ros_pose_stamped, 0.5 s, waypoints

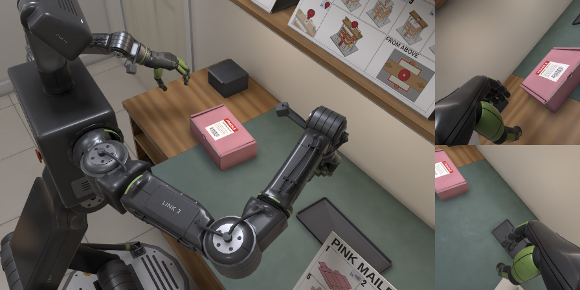R 440 -375 1085, -35 -1 -93, 87 36 -33, 30, tips 15 25 124, 24 69 125, 6 70 125, -10 40 66, -22 39 60. L 404 236 970, 25 -9 -97, -90 36 -26, 59, tips 15 -10 124, 21 -84 126, 4 -83 126, -13 -84 122, -27 -86 109. Base. Camera -70 -857 1893, 35 60 -72, 86 -51 -1
right_pose: {position: {x: 0.4403, y: -0.3746, z: 1.0854}, orientation: {x: -0.556, y: -0.812, z: 0.107, w: 0.146}}
right_gripper: {position: 0.0298}
right_thumb: {thumb_x: 0.0152, thumb_y: 0.0246, thumb_z: 0.1239}
right_index: {index_x: 0.0236, index_y: 0.0691, index_z: 0.1254}
right_middle: {middle_x: 0.0061, middle_y: 0.0697, middle_z: 0.1253}
right_ring: {ring_x: -0.0095, ring_y: 0.0403, ring_z: 0.0661}
right_little: {little_x: -0.0216, little_y: 0.0393, little_z: 0.0598}
left_pose: {position: {x: 0.4035, y: 0.2359, z: 0.9701}, orientation: {x: -0.556, y: 0.821, z: -0.105, w: 0.078}}
left_gripper: {position: 0.0585}
left_thumb: {thumb_x: 0.0147, thumb_y: -0.0100, thumb_z: 0.1244}
left_index: {index_x: 0.0207, index_y: -0.0835, index_z: 0.1256}
left_middle: {middle_x: 0.0040, middle_y: -0.0834, middle_z: 0.1258}
left_ring: {ring_x: -0.0125, ring_y: -0.0843, ring_z: 0.1220}
left_little: {little_x: -0.0274, little_y: -0.0860, little_z: 0.1091}
base: {forward: 0.0000, left: 0.0000, turn_left: 0.000}

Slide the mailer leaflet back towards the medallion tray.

right_pose: {position: {x: 0.4483, y: -0.5550, z: 1.0964}, orientation: {x: -0.663, y: -0.713, z: 0.138, w: 0.182}}
right_gripper: {position: 0.0305}
right_thumb: {thumb_x: 0.0154, thumb_y: 0.0245, thumb_z: 0.1240}
right_index: {index_x: 0.0236, index_y: 0.0692, index_z: 0.1254}
right_middle: {middle_x: 0.0060, middle_y: 0.0699, middle_z: 0.1251}
right_ring: {ring_x: -0.0095, ring_y: 0.0403, ring_z: 0.0662}
right_little: {little_x: -0.0214, little_y: 0.0396, little_z: 0.0591}
left_pose: {position: {x: 0.4036, y: 0.2355, z: 0.9699}, orientation: {x: -0.556, y: 0.821, z: -0.105, w: 0.078}}
left_thumb: {thumb_x: 0.0148, thumb_y: -0.0101, thumb_z: 0.1244}
left_index: {index_x: 0.0207, index_y: -0.0837, index_z: 0.1256}
left_middle: {middle_x: 0.0042, middle_y: -0.0840, middle_z: 0.1259}
left_ring: {ring_x: -0.0126, ring_y: -0.0842, ring_z: 0.1220}
left_little: {little_x: -0.0274, little_y: -0.0858, little_z: 0.1088}
base: {forward: 0.0000, left: -0.0001, turn_left: 0.000}
